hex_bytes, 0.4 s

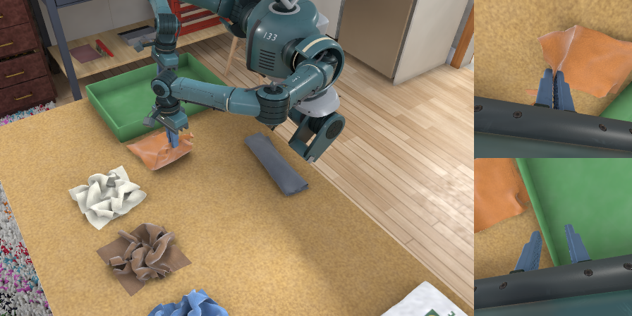R -243 846 1258, -15 99 -8, -51 -1 86, 36. L -187 892 1009, 2 100 -2, -69 2 72, 4. Base. Camera 999, 0 69 73, 100 -1 0

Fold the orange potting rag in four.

800800800800800800AD280C9F576C87E8137FEF48800800800
